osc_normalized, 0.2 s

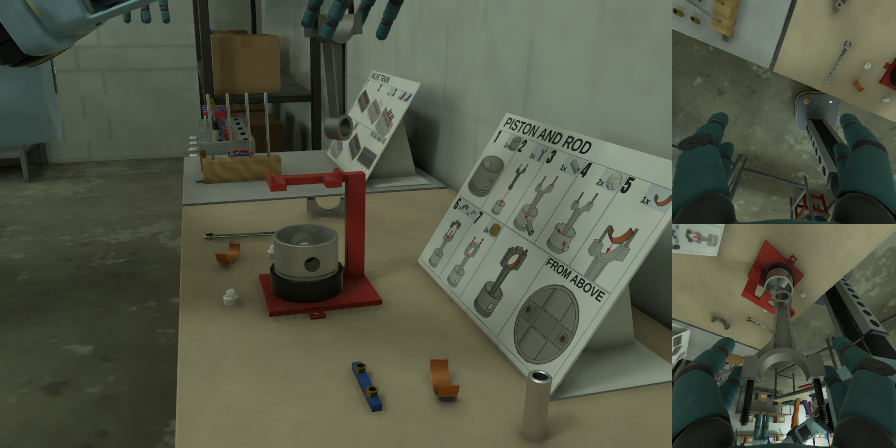R 435 -268 412, -14 48 -87, -96 -29 -1, 102, tips 19 -59 131, 19 59 131, -19 51 132, -19 -52 132. L 374 344 423, 0 0 -100, 0 -100 0, 112, tips 19 66 131, 19 -66 131, -19 -66 131, -19 66 131. Base. Camera -23 -914 416, 53 78 -33, 82 -57 0

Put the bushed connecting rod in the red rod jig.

[-0.004, 0.000, 0.002, 0.000, 0.000, 0.000, -0.83, 0.000, 0.000, 0.000, 0.000, 0.000, 0.000, 0.000, 0.000, 0.000, 0.000, 0.000, 0.000, -0.004, 0.000, 0.001, 0.000, 0.000, 0.000, -1.00, 0.000, 0.000, 0.000, 0.000, 0.000, 0.000, 0.000, 0.000, 0.000, 0.000, 0.000, 0.000, -0.075, 0.005, -0.036]
